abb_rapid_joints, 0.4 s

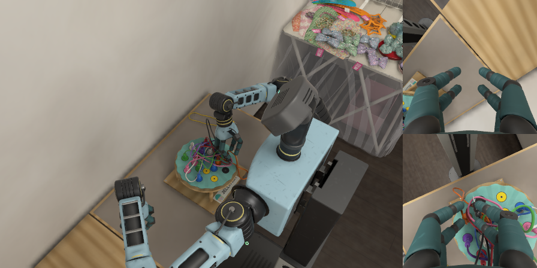R joints 50 42 -58 126 -91 105 -168, 294 -102 190, -33 14 -93, 41 91 0, 17, tips 19 -17 131, 19 16 131, -19 17 131, -19 -17 131. L joints 76 88 -74 128 -89 92 87, 362 337 230, 0 0 -100, 68 73 0, 30, tips 18 23 131, 19 -23 131, -19 -23 131, -19 23 131. Torso joints 753. Base. Camera -99 628 1360, 36 -50 -79, -81 -59 0
T_ROB_R: MoveAbsJ [49.7,42.4,-57.7,125.9,-90.9,105.1,-168.4], vmax, fine, tool0;
T_ROB_R: g_MoveTo 17.0;
T_ROB_R: Set_thumb [18.6,-16.7,130.8];
T_ROB_R: Set_index [18.6,16.4,131.1];
T_ROB_R: Set_middle [-18.6,16.8,131.2];
T_ROB_R: Set_ring [-18.6,-17.2,131.4];
T_ROB_L: MoveAbsJ [76.2,87.8,-74.1,127.6,-89.2,92.1,86.8], vmax, fine, tool0;
T_ROB_L: g_MoveTo 29.6;
T_ROB_L: Set_thumb [18.3,22.8,131.0];
T_ROB_L: Set_index [18.6,-22.9,130.9];
T_ROB_L: Set_middle [-18.6,-23.3,130.8];
T_ROB_L: Set_ring [-18.6,23.2,131.4];
Set_torso [753.2];
Set_base [0.0,0.0,0.0];

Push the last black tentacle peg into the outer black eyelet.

T_ROB_R: MoveAbsJ [53.8,40.0,-63.1,122.7,-90.9,102.7,-169.3], vmax, fine, tool0;
T_ROB_R: g_MoveTo 17.5;
T_ROB_R: Set_thumb [18.6,-17.2,131.1];
T_ROB_R: Set_index [18.6,16.9,131.4];
T_ROB_R: Set_middle [-18.6,16.8,131.5];
T_ROB_R: Set_ring [-18.6,-16.8,131.6];
T_ROB_L: MoveAbsJ [76.1,87.7,-74.1,127.5,-89.3,91.9,86.8], vmax, fine, tool0;
T_ROB_L: Set_thumb [18.3,22.9,131.0];
T_ROB_L: Set_index [18.6,-23.1,130.9];
T_ROB_L: Set_middle [-18.6,-23.4,130.7];
T_ROB_L: Set_ring [-18.6,23.3,131.3];
Set_torso [754.1];
